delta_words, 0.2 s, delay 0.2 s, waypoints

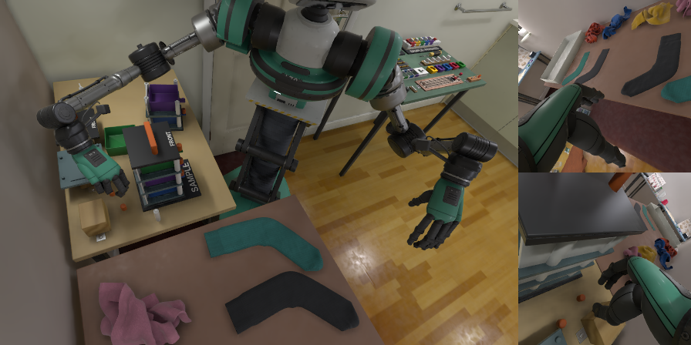R -283 685 401, -4 100 -7, 86 0 -51, 32, tips 15 24 124, 24 70 126, 7 70 125, -10 40 66, -21 39 60. L 504 554 299, 0 100 0, 32 0 95, 96, tips 15 12 123, 21 -106 124, 4 -106 126, -13 -107 122, -28 -104 102. Base. Camera 1599, 15 80 58, 98 -18 0

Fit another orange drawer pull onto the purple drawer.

R right 7 down 55 near 10 ccw 1 open 1t500500500i500500500m500500500r500500500l500500500 L away 1 tipaway 0t500500500m500500500 B500500500
